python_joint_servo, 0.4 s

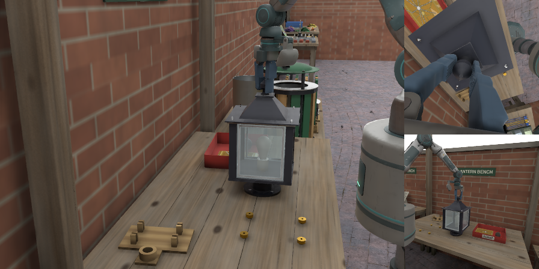R joints 28 27 106 1 48 -81, 495 -242 383, 0 1 -100, -80 60 1, 31. Torso joints 327. Base. Camera 169 1271 684, 34 -90 -29, -94 -35 -1
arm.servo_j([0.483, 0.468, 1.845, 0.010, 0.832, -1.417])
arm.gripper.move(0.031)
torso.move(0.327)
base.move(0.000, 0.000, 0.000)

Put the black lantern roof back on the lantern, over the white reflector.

arm.servo_j([0.484, 0.470, 1.844, 0.010, 0.832, -1.418])
arm.gripper.move(0.047)
